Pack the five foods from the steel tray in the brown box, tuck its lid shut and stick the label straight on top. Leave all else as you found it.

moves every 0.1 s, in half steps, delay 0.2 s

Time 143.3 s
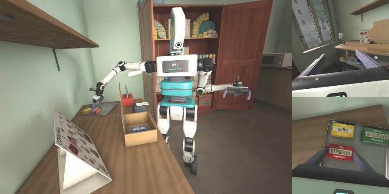C518 R365627554464593507520500598106e438524591 L649579460441507419419503559128e634587565

R500500500500500500497
hold
R500500500500500500497
hold
R500500500500500500497
R500498500
R503480499
R505454498
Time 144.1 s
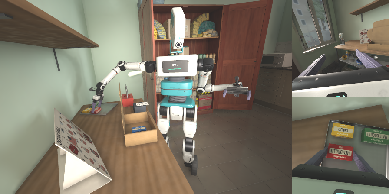C518 R365627554464593507520500598103e438524591 L649579460441507419419503559128e634587565

R514432497500498500500
R523422492501494498500e523488538
R539430484502486494500e522494535
R559442473501478492500
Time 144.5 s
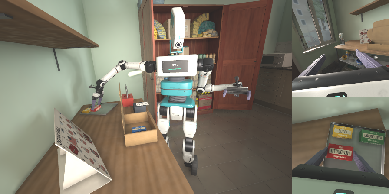C518 R367618553464593507519500598103e440522595 L648579460441507419419503559128e634587565

R579452462501468492500
R596458451502460490500
R607462447503456488500
R612468445503454488500e517494520
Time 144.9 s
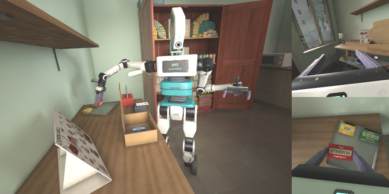C518 R377606549467594503506499600103e446519603 L648579460441507419419503559128e634587565

R612472445503454488500e509502510
R612472445505454489500e501504503
R612472445506454492500
R614474446506456490500
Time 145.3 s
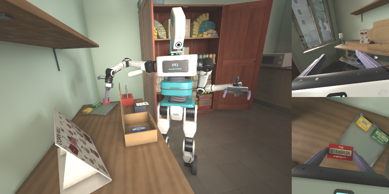C518 R401598537474597496472497596103e449517607 L649579460441507419419503559128e634587565

R614476446508456490500
R612476445510454491500
R612476445510454491500
R612476445510456491500
